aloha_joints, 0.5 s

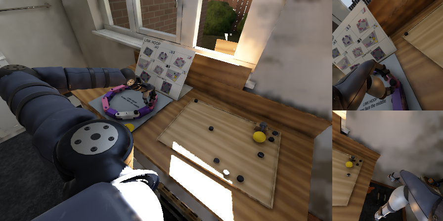R joints 111 36 -80 112 78 -95 74, 500 -97 1061, 0 0 -100, 100 0 0, 96, tips 15 -12 123, 21 106 124, 4 106 125, -13 107 122, -28 104 102. L joints 79 113 -97 108 73 -37 26, 355 607 802, 0 0 -100, -93 -36 0, 23, tips 15 -25 125, 24 -64 126, 6 -61 125, -10 -43 56, -22 -42 51. Torso joints 571. Head 56 43. Camera 97 69 1288, 41 60 -68, 83 -56 0
[1.373, 1.978, -1.689, 1.889, 1.267, -0.651, 0.452, 0.24, 0.015, -0.025, 0.125, 0.024, -0.064, 0.126, 0.006, -0.061, 0.125, -0.010, -0.043, 0.056, -0.022, -0.042, 0.051, 1.938, 0.632, -1.394, 1.956, 1.368, -1.664, 1.296, 1.00, 0.015, -0.012, 0.123, 0.021, 0.106, 0.124, 0.004, 0.106, 0.125, -0.013, 0.107, 0.122, -0.028, 0.104, 0.102, 0.571, 0.974, 0.754]

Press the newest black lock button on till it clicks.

[1.368, 1.919, -1.661, 1.836, 1.284, -0.671, 0.449, 0.33, 0.015, -0.023, 0.125, 0.024, -0.070, 0.126, 0.006, -0.070, 0.125, -0.010, -0.040, 0.065, -0.021, -0.039, 0.058, 1.939, 0.634, -1.393, 1.960, 1.369, -1.665, 1.298, 1.00, 0.015, -0.012, 0.123, 0.021, 0.106, 0.124, 0.004, 0.106, 0.125, -0.013, 0.107, 0.122, -0.028, 0.104, 0.102, 0.571, 0.971, 0.755]
